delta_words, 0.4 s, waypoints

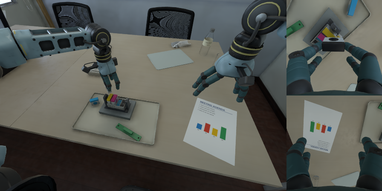R 241 292 278, 0 100 0, -98 0 20, 112, tips 19 -66 131, 19 66 131, -19 66 131, -19 -66 131. L -154 397 429, 0 100 1, -52 -1 86, 37, tips 18 25 131, 19 -28 131, -19 -37 131, -19 37 131. Base. Camera 554, 0 75 67, 100 0 0

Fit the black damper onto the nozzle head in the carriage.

R right 0 L right 66 down 36 near 43 tipnear 1 cw 43 close 15t500468486i500550469m500500500r500500500 B500500500
